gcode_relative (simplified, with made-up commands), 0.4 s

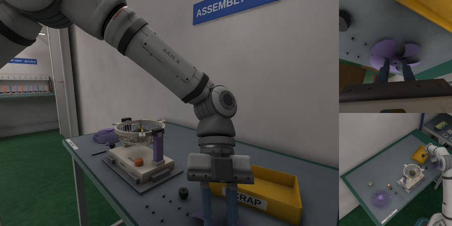R 345 -538 30, -45 -23 -86, 47 -88 -1, 29. Base. Camera 98 -593 275, 83 53 -19, 54 -84 1

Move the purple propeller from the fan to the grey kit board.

G91 G1 X0.0 Y0.0 Z0.0 A0.2 B0.2 C0.0 S44.3
